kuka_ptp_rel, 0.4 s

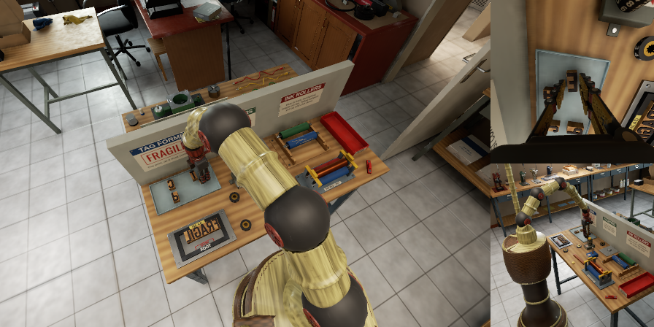R joints -32 44 28 73 0 35 -91, 591 347 47, 0 0 -100, -84 -54 0, 31. Torso joints 383. Base. Camera 50 192 1000, 53 -5 -85, -9 -100 0

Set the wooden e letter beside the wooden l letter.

PTP_REL {A1 0.04, A2 -1.12, A3 -0.13, A4 0.51, A5 0.10, A6 0.65, A7 25.95}
GRIP(60.4)
